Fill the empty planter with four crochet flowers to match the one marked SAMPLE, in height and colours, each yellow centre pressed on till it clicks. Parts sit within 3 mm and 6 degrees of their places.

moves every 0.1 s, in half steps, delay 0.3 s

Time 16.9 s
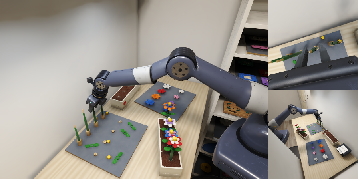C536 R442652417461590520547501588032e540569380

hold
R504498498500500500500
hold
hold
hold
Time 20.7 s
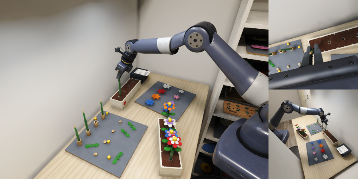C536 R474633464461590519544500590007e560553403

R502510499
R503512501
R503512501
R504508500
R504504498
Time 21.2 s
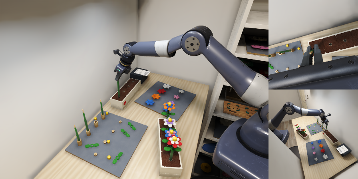C536 R473637465461590519544500590007e559557404

hold
hold
R502504499
R502508499
R502508499
R504504498
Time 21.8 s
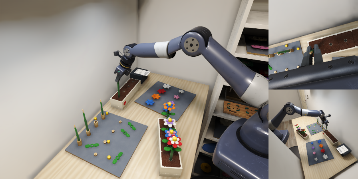C536 R473638465460590520544500590007e558557404

hold
hold
hold
R503508501
R502520499
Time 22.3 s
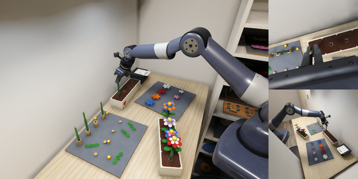C536 R473640465460590520544500590007e558558404

R502528499
R504528498
R504520498
R502512499
R502506499498500501500
R502502499498500501517
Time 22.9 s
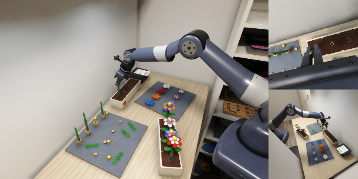C536 R473646465461590520544499590007e557561405

hold
hold
hold
R504496500
R515488495
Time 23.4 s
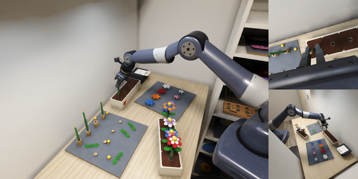C536 R473648465460590519544500590024e557561405

R530480485500498500500
R558476464502490504500
R580476444501482506508
R584476427501480506500
R571480415501480506500
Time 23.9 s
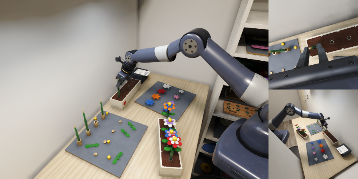C536 R477645463460590519542500591024e561552403

R545484402501480506500
R515488392501480506500
R482494393501478506500
R454500395501478506500
R434504408499480507500
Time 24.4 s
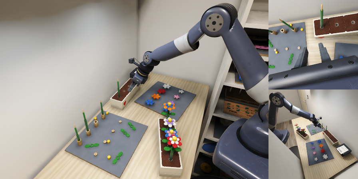C536 R494640441451586512525501597032e572533392

R422508416499478507500
R412508428500478509500
R407512435500478509500
R402512444500478509500
R405512454502480508500
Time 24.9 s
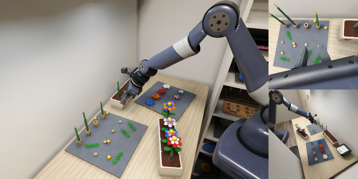C536 R478641415444583502505501600032e563535384

R421510468501484506500
R446508482500490504500
R470504493500494504500
R486500498
R496498500
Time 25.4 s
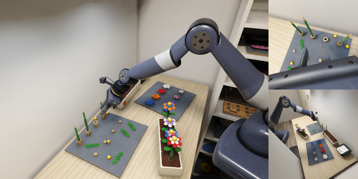C536 R454645403440580492488500599032e551548381

hold
hold
R479506497
R457514495
R446520491
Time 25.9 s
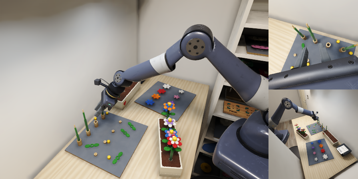C536 R451646402439579491486500599032e550550381

R449516492
R457514495
R467508496
R480504496
R492500497
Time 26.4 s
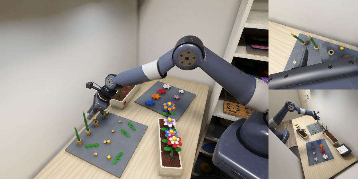C536 R439650400439579492486500599032e543563381

R497496499
hold
hold
R504498500500500500468
hold
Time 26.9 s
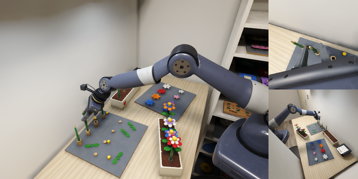C536 R434651400439579492486500599032e541566380

hold
hold
hold
hold
hold
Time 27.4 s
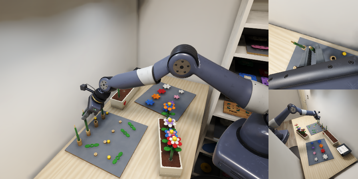C536 R434651400439579492486500599008e541566380

hold
R502484499
R502462499
R503428501
R509402509
R530408534500508500500
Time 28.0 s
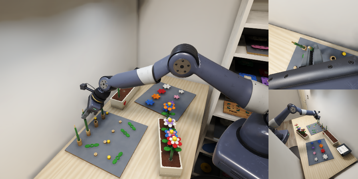C536 R434648400439579492486500599007e542564380

R551428562500516500500
R563452580500518500500
R570470590500520500500
R571482592500522500500
R570488590500520500500
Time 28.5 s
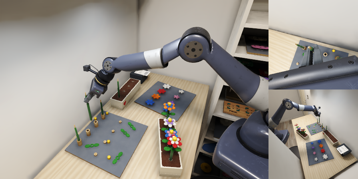C536 R443628411438579497495500600007e551549383

R572492594500520500500
R573494596500522500500
R572496594500522500500
R572500594500522500500
R571502592500520500500
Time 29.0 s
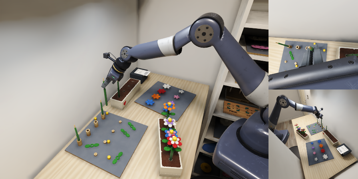C536 R461625437439579509515500599007e562541391

R572502594502520499500
R570504595502522499500
R567504594500522500500
R567506594500520500500
R567508594500520500500
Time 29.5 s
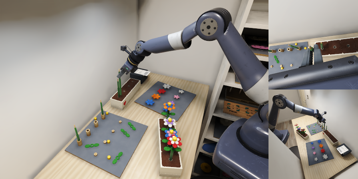C536 R480626462442579521534500594007e570540400

R566510597500522500500
R564510600500522500500
R559510600502520499500
R552514595502520499500
R537512573501516502500
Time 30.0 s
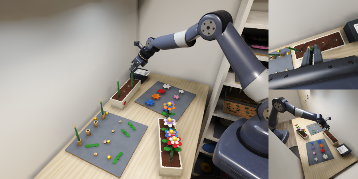C536 R497629489447579531552501586007e576545411

R517506543501510502500
R504502522
R497500513502502499500
R498498505500502500500
hold
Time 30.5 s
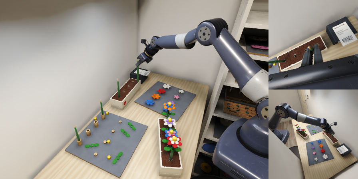C536 R505632505451579538561500579007e577553419

R502498499
hold
R500498500
R487500509
R473504518
R465506524
R467504523
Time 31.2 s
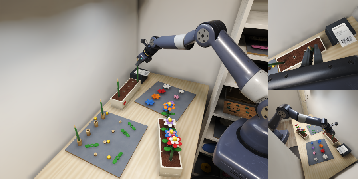C536 R504632507452579538562500578007e576556420

R480506514
R492508506
R499510503
R502514499
R502514499
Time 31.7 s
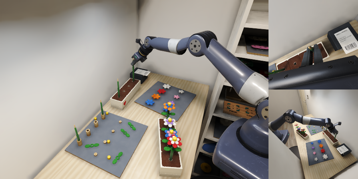C536 R496634512452579538562500578007e572567423

R502512499
hold
hold
hold
hold
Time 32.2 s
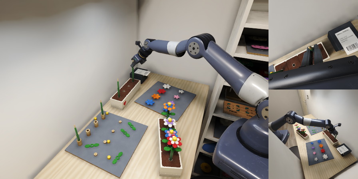C536 R496638512452579538562500578007e572569423

hold
R501500497
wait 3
R503514496
R503532496
R502538499
R502532499
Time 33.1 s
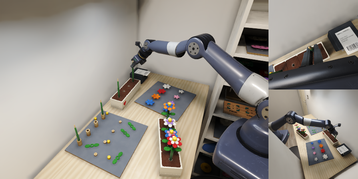C536 R496638512452579538562500578007e572569423

R502520499
R501512497
R501504497
R501500497500500500517
hold
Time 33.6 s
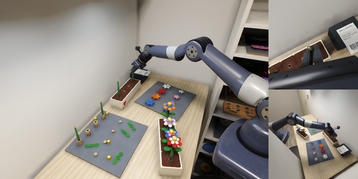C536 R496647512452579538562500578007e571573424

hold
hold
R504496498
R513490491
R526482480500496500500
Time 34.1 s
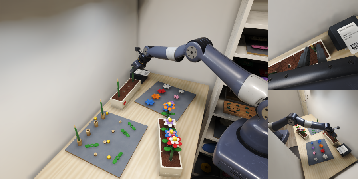C536 R496647512452579538562500578024e571573424

R549478455499488498500
R571476431497482495508
R573476414499480494500
R566480404499478494500
R551484396496476493500
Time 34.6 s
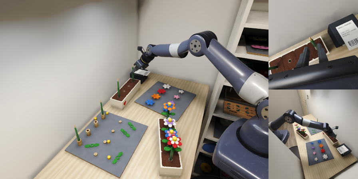C536 R503644505451579535558500582024e577557421

R532486390496476493500
R505492386496476493500
R481498386496476493500
R455504393499476494500
R436508404499476494500
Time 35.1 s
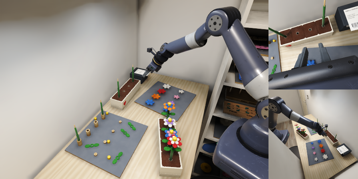C536 R517639479449582524540498592032e583537409

R421512414497476495500
R414516422497478495500
R410518433497478495500
R407520439497478495500
R405524445497478495500
